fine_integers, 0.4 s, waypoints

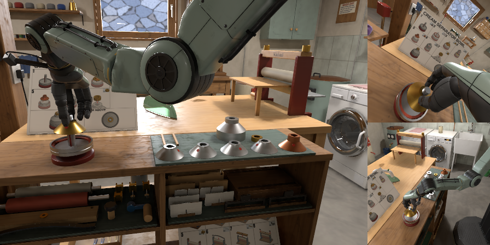R 744 205 990, 0 0 -100, 86 -51 0, 33, tips 29 37 149, 30 87 151, 5 91 150, -16 92 145. Camera -19 345 1199, 77 -56 -30, -58 -81 2
74366,20459,99016,27297,15535,-30,3320,2880,3667,14949,2989,8675,15083,546,9120,14992,-1603,9171,14545

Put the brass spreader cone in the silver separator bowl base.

74379,20429,96258,27296,15525,2,1854,2957,4792,14665,2906,7724,14907,540,9181,14998,-1606,9199,14541
